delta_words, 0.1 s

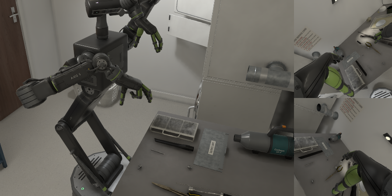R -26 608 972, 16 99 -5, 98 -15 9, 96, tips 15 -12 123, 24 105 124, 6 106 125, -10 40 66, -21 39 60. L 16 465 1221, 0 100 0, -90 0 43, 96, tips 15 12 123, 21 -106 124, 4 -106 125, -13 -107 122, -28 -104 102. Base. Camera 1767, 2 52 85, 100 -4 0

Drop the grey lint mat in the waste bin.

R right 35 down 21 away 28 tipaway 3 ccw 8 tipright 5t500500500i499500500m500500500r500500500l500500500 L right 0 B500500500
